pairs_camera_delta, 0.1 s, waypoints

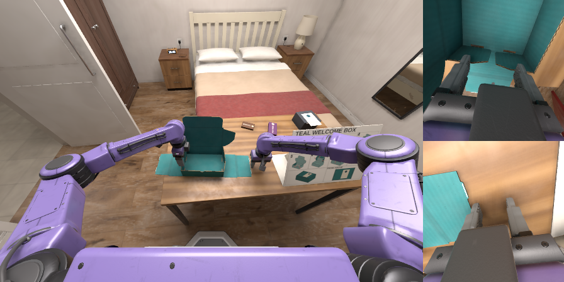R 255 135 790, 6 62 79, 100 -2 -6, 44. L -151 84 741, 0 61 79, -5 79 -61, 77. Base. Head 0 52. Camera 718, 0 -62 -79

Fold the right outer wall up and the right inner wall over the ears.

R: position x=-8 y=+0 z=+3 rotation rx=+0.1 ry=-0.2 rz=+0.2 grip=+1 | L: position x=+0 y=+10 z=+13 rotation rx=-0.8 ry=-0.1 rz=-0.1 grip=+1 | base forward=+0 left=+0 turn_left=+0.0 | head pan=+0.1 tilt=+0.0
